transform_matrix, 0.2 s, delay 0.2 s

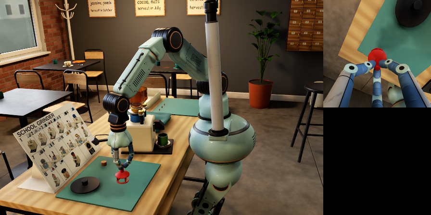R 252 517 153, -1 1 -100, 7 -100 -1, 8, tips 0 -12 146, 11 6 146, -10 6 147. Base. Camera -233 1433 738, 31 -89 -33, -95 -31 -3
matrix: 0.997 0.071 -0.007 0.252 0.071 -0.997 0.007 0.517 -0.006 -0.007 -1.000 0.153; gripper: 0.008; thumb: 0.000 -0.012 0.146; index: 0.011 0.006 0.146; middle: -0.010 0.006 0.147
base: 0.000 0.000 0.000

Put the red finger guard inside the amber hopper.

matrix: 0.998 0.070 -0.009 0.271 0.070 -0.998 0.002 0.450 -0.009 -0.003 -1.000 0.227; gripper: 0.009; thumb: 0.000 0.008 0.135; index: -0.013 -0.007 0.128; middle: 0.015 -0.009 0.128
